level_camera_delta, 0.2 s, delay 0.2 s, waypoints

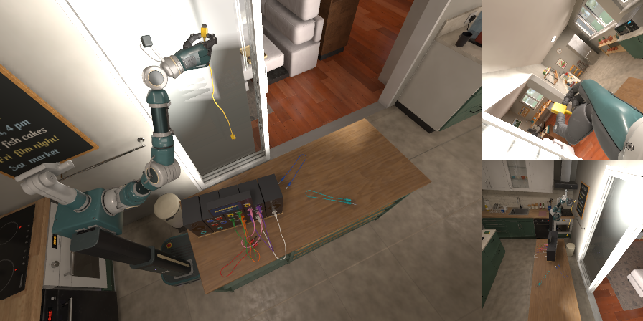R -171 373 726, 27 -4 96, 96 0 -27, 7, tips 19 31 107, 18 61 109, 7 45 63, -10 43 56, -22 41 51. Base. Camera 2213, -12 84 53, 99 14 0

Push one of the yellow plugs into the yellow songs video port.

R500500500500500500493t501515492i504484490m500500500r500500500l500500500 B500501500
